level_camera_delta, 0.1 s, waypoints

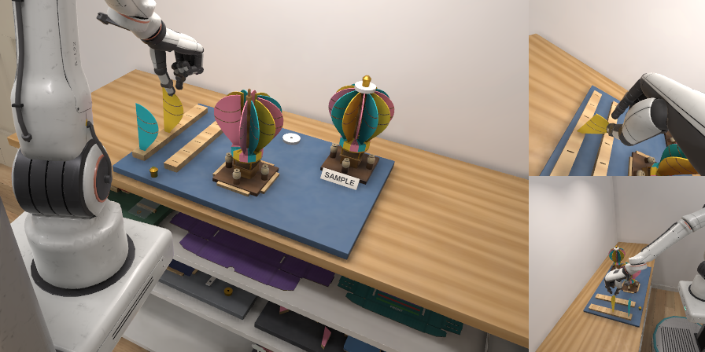R -210 564 1163, 2 100 8, 52 -7 85, 2, tips 21 49 177, 23 84 179, 9 62 105, -14 58 93, -30 56 85. Base. Camera 1613, 3 59 81, 100 -5 0

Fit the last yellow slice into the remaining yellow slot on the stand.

R501504501501500501501t500500500i500500500m500500500r500500500l500500500 B500501500
